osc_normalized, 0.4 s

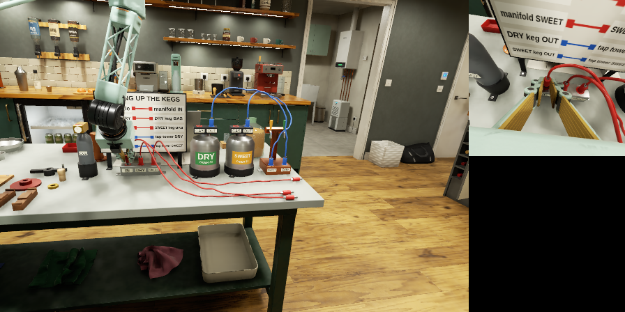R 368 578 88, -1 72 -69, 100 1 0, 17. Camera 613 -580 497, 18 93 -33, 98 -18 5

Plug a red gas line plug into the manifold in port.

[-0.004, 0.000, -0.027, 0.000, 0.000, 0.000, 1.00]
